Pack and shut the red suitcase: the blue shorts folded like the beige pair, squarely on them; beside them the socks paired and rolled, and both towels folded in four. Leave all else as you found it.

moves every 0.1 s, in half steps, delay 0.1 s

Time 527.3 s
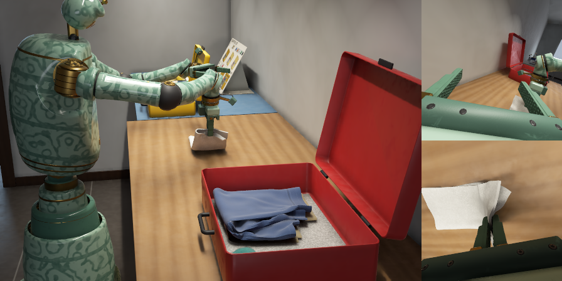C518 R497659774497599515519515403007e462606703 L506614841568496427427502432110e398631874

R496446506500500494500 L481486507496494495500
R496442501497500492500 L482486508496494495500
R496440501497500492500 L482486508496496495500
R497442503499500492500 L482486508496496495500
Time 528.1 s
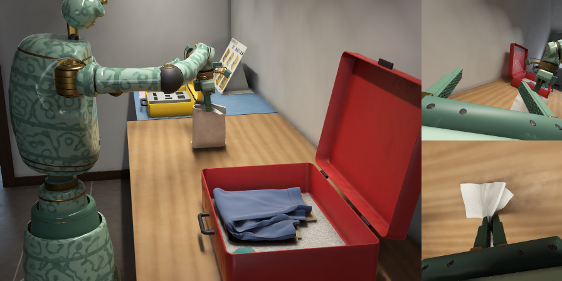C518 R495635776508599513520511403007e463592702 L498608845573487433433503426110e389634877

R496442501497500492500 L484486508496496495500
R496442501499502492500 L482486508496494495500
R496444501499504492500 L480486509496494495500
R498456488500512494500 L481486507496496495500
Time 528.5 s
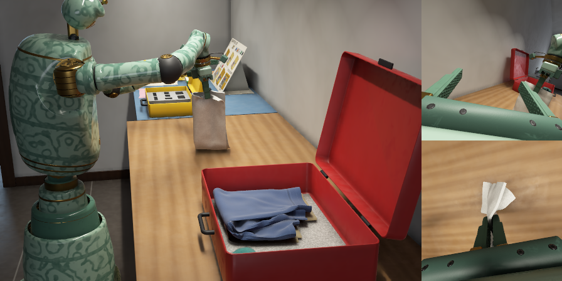C518 R495623777514598512519510402007e463584703 L495606847575482437436503423110e385636877

R501472472502522495500 L486486507496496495500
R504482463505528496500 L485488505496496495500
R503482461503530497500 L485488505496496495500
R502482463503530497500 L484488508497494497500
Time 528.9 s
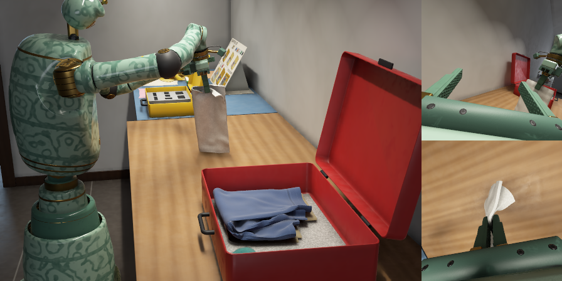C518 R495617771519597512503511401007e462578698 L491603848577478440439503421110e381637878

R503480465506530498500 L484486508497494497500
R502480463506530498500 L486488507496496495500
R502482463503528497500 L486488507496496495500
R502482463503528497500 L484488508496496495500
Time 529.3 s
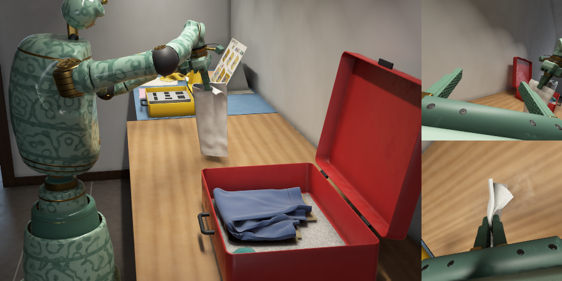C518 R496613763523597511482515403007e461574690 L488601850578474443442503419110e377638878

R502480463504530499500 L484488508496496495500
R502480463506530498500 L483488506496496495500
R504480463505530496500 L483486506497496497500
R504480463503530497500 L486488507497494497500
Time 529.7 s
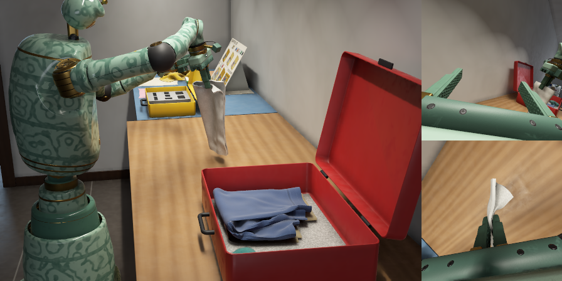C518 R497609755527596509462519410007e459571684 L485598852579470446445503417110e374640877

R501482461503530497500 L484488508496494495500
R502488457506528498500 L484488508496496495500
R504492450508528499500 L484486508498496494500
R503494446508526499500e480492454 L485488505498496494500
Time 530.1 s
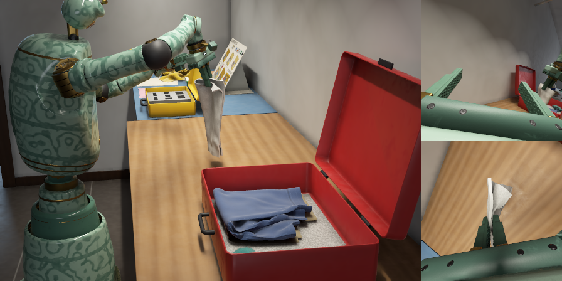C518 R498606747530595506444523420007e457567677 L482596853580467450448502415110e371641877

R503494446508526499500 L483488506496496495500
R503494448510526499500 L482486508496494495500
R503494448510528499500 L484486508496494495500
R505496447509528501500 L483488506496496495500
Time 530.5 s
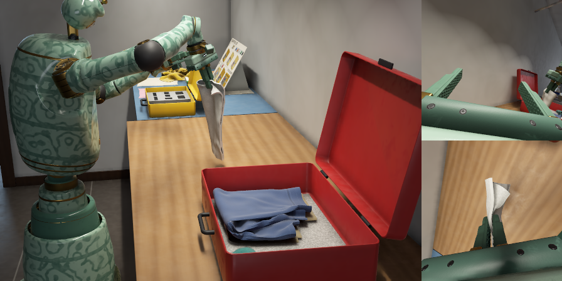C518 R499605735533594507430529435007e452567667 L478593855581463454451502413110e368642876

R505496447509526501500 L484488508496496495500
R503494446508526499500 L484488508496494495500
R503494446508526499500 L484486508496494495500
R503494446508526499500 L482486508496496495500
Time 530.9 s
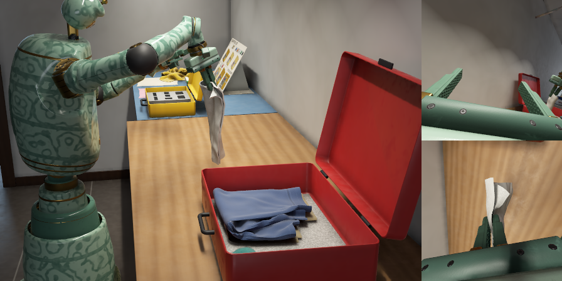C518 R500604724534594507419533452007e448568659 L475591856581459458455501411110e365644875

R503494448508526499500 L484488508497496497500
R505494447510528499500 L484488508497496497500
R504494446510528499500 L482486508496494495500
R503494446508526499500 L484488508496494495500
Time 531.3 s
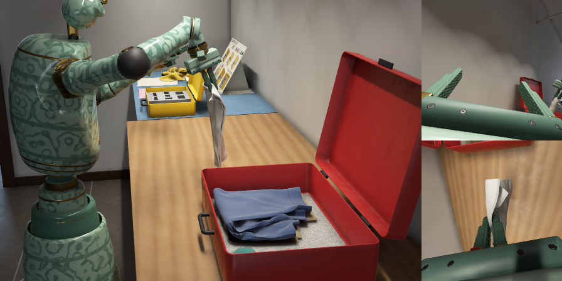C518 R501603712536593507411536471007e443569651 L472588858581455462458500409110e363645874

R503496453508524499500 L485488505496496495500
R502498470504516499500 L489492506
hold
R498498501500502500500
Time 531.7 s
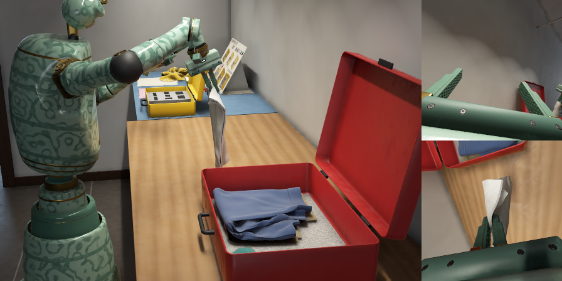C518 R502602704537593506408537485007e438571646 L469586859581453465460500408110e361646873

hold
hold
L499498498
hold
